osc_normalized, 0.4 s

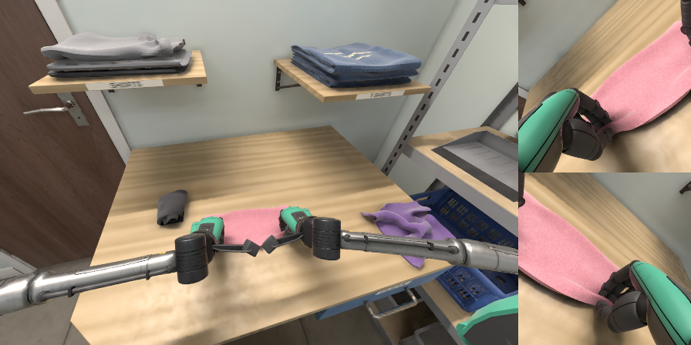R 411 -170 817, 10 0 -99, 99 2 10, 0, tips 17 45 120, 20 61 125, 4 59 124, -12 58 121, -28 59 109. L 419 23 818, 10 -2 -100, -99 12 -10, 0, tips 17 -45 120, 21 -60 125, 5 -58 124, -12 -56 121, -27 -58 109. Base. Head -12 36. Camera 127 -18 1329, 73 -17 -66, -21 -98 2

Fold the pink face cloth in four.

[0.016, 0.002, 0.003, 0.000, 0.000, 0.000, 1.00, -0.002, 0.008, -0.004, 0.000, -0.017, -0.005, 0.001, -0.007, 0.001, 0.000, -0.006, 0.000, -0.001, -0.007, 0.000, 0.015, -0.002, 0.000, 0.000, 0.000, 0.000, 1.00, -0.001, -0.017, -0.006, -0.005, 0.014, -0.002, -0.001, 0.012, -0.005, 0.000, 0.007, 0.000, 0.000, 0.009, 0.000, 0.000, 0.000, 0.000, 0.000, 0.000]
